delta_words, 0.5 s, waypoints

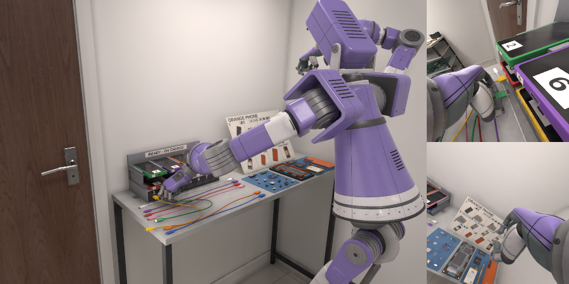R 432 97 1486, 0 100 0, -63 0 77, 11, tips 17 28 106, 17 66 108, 6 43 74, -10 40 66. L -173 565 1161, -20 94 27, 77 -1 64, 5, tips 18 -33 106, 19 -60 107, 6 -45 65, -10 -42 57. Base. Camera 1428, 0 27 96, 100 -1 0

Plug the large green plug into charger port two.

R open 1t500500499i500500500m500500500r500500501 L right 0 close 4t500498499i501503498m500500500r500500500 B500500500
